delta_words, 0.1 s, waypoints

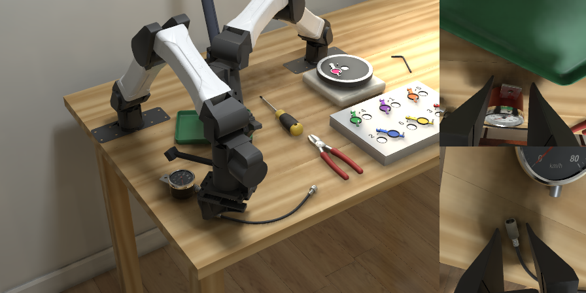R -48 907 983, 0 100 0, 37 0 93, 36. L 3 905 1200, 12 94 -32, 94 0 35, 50. Camera 924, -2 60 80, 100 3 0

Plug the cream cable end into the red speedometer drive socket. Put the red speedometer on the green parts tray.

R right 1 down 6 L down 5 near 2 open 1
